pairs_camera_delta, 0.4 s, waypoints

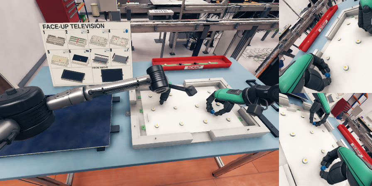R 313 75 522, -1 69 72, -59 -59 56, 12, tips 15 33 124, 24 60 125, 5 60 126, -10 42 56, -22 42 51. L 106 31 561, -1 70 71, -40 65 -64, 13, tips 15 -33 124, 24 -60 125, 5 -61 125, -10 -43 56, -22 -42 51. Base. Head -6 40. Camera 445, 1 -69 -72

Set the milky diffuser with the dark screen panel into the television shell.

R: position x=+0 y=-4 z=-4 grip=+15 thumb thumb_x=+0 thumb_y=-7 thumb_z=+0 index index_x=+0 index_y=+9 index_z=+0 middle middle_x=+1 middle_y=+7 middle_z=+0 ring ring_x=+0 ring_y=-2 ring_z=+6 little little_x=+1 little_y=-2 little_z=+8 | L: position x=+0 y=-4 z=-4 grip=+14 thumb thumb_x=+0 thumb_y=+7 thumb_z=+0 index index_x=+0 index_y=-8 index_z=+0 middle middle_x=+1 middle_y=-6 middle_z=+0 ring ring_x=+0 ring_y=+2 ring_z=+8 little little_x=+1 little_y=+3 little_z=+6 | base forward=+0 left=+0 turn_left=+0.0 | head pan=+0.1 tilt=-0.2
